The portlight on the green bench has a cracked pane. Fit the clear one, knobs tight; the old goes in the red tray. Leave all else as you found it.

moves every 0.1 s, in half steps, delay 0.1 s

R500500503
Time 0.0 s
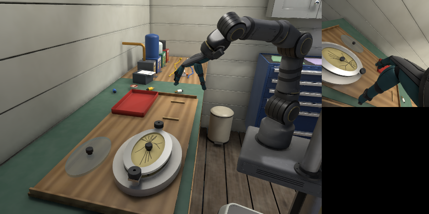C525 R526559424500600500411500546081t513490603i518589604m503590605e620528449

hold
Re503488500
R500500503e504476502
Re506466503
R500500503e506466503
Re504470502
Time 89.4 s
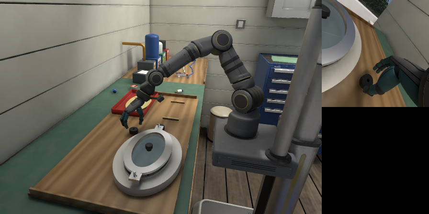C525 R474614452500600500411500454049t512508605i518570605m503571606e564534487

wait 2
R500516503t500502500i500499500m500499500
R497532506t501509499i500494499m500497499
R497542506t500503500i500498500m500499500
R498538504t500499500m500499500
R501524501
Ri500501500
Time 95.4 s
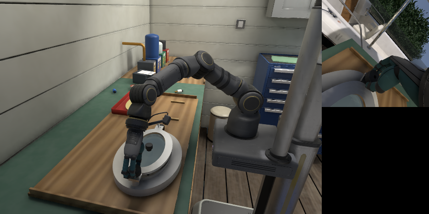C525 R484606372500600500470500405030t513518604i518560605m503561605e539550457

hold
R499498501
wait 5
R501498501t500511498i500494499m501497499
R501496504t499500500i500499500m500499500
R504494507499502499500t500499500i500501500m500501500
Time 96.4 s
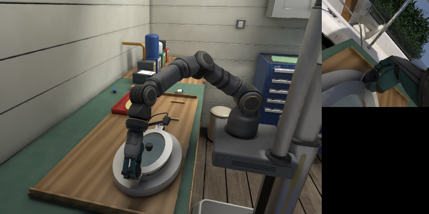C525 R484606372500600500470500405032t513517604i518561605m503562605e540550458

R502492511t500499500i500501500m500501500
R486492521t500498500i500501500m500502500
R470494530t500497500i500501500m500501500
R468496548t500494500i499503500m500504500
R483498561t500496500
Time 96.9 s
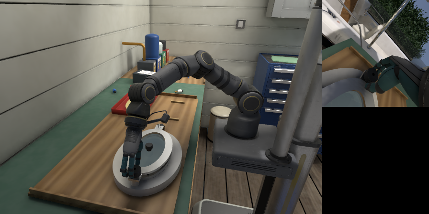C525 R481605376501600500469500405042t513513604i519571606m503566605e539551460

R515498564m500502500
R543498553i499494500
R568498527i501493500
R577498498i501495500
R561500466i502498500
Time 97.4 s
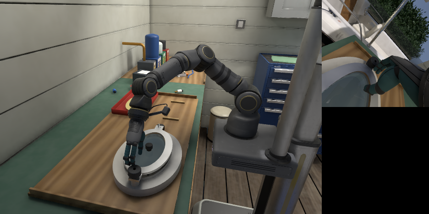C525 R487604386500600499468499405044t513511604i517567605m503567605e545543470

R540502442i501500500
R505504434501498499500i501501500m502503501
R473504441
R451504464m501507502
R441502489m499506501
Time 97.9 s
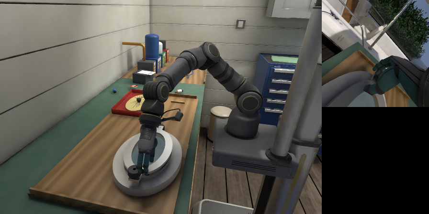C525 R490605373501600500469500405044t513511605i518567605m505567606e543546460

R441500513m499504500
R449498527
R465498545m499498499
R484498560
R515500562m500497500
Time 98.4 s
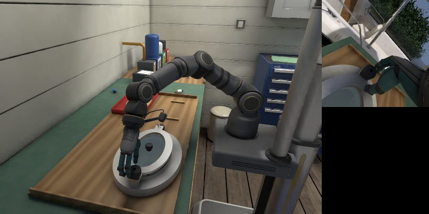C525 R480605378501600500469500405047t513511604i518572605m504570605e540550461

R544500552i500493500
R568498527i501492500m500499500e533462543
R578500499i501494500e533464524
R561500466i501499500e519478494
R540502442i500502500
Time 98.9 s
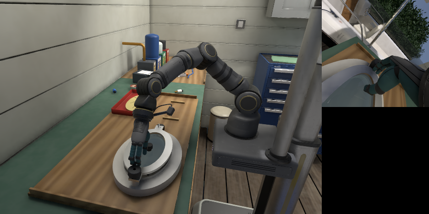C525 R490604385500600499468499405041t513511604i517565605m502565605e546542469

R506504432m501504501
R475504439i500502500m501507502
R451504464m500508502
R441502489m499507501
R441500513m499504500
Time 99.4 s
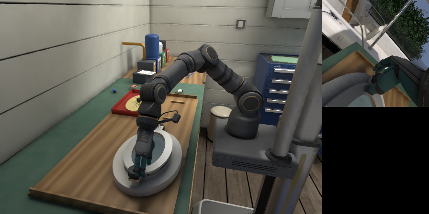C525 R488605373501600500469500405045t513511605i517567605m505569606e541548459

R449500527m499501500
R465500545m500498500
R486498559m500497500
R515498562i500495500
R544498552i501493500
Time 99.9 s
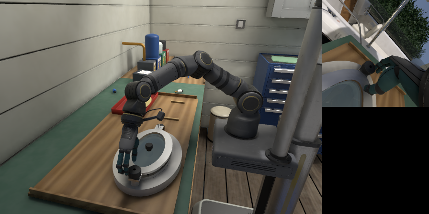C525 R480605381500600500469500405047t513511604i517573605m504569606e540549464

R567498526i501492500
R577500498
R561500466i501500500
R541502444i500502500m501501500
R506504432m501503500
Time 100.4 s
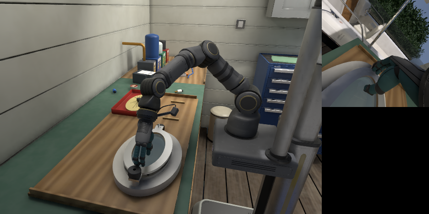C525 R493604383500600499469499405041t513511604i518566605m503564605e547542467

R475504439m500506501
R452504462i500501500m500507501
R441502489m499507501
R440500514m499504500
R448500529m499501500
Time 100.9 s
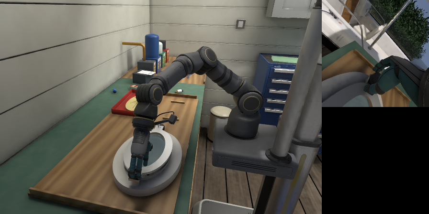C525 R484605374501600500469500405046t513511605i518568605m504570605e540549458

R465498545m499499500
R485498557i500497500m500497500
R517498560i500495500e514480554
R544498552i500492500
R568500527i501492500
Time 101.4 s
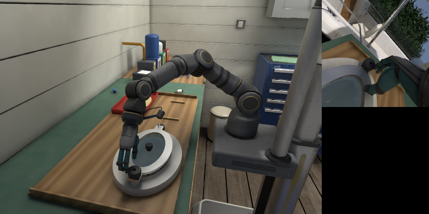C525 R481605384500600500468500405046t513511604i516572605m503568605e542547467

R577500498i502495500
R561500466i501500500
R541502441i500502500
R506504432
R475504439i500502500m501506501
